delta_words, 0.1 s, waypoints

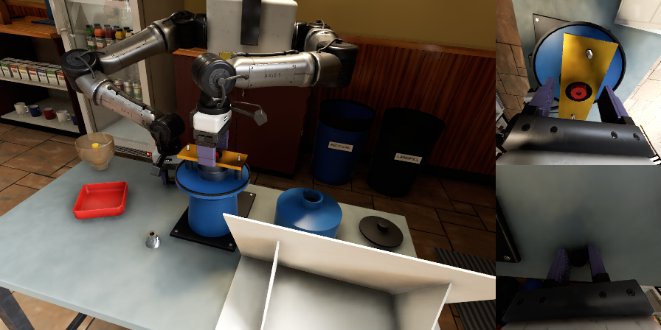R -201 534 729, 0 100 0, -100 0 -5, 32. L -57 333 567, 0 100 0, -26 0 -97, 72. Camera 552, 3 54 84, 100 -6 0

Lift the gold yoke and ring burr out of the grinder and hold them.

R right 0 tipaway 0 L down 16 ccw 1
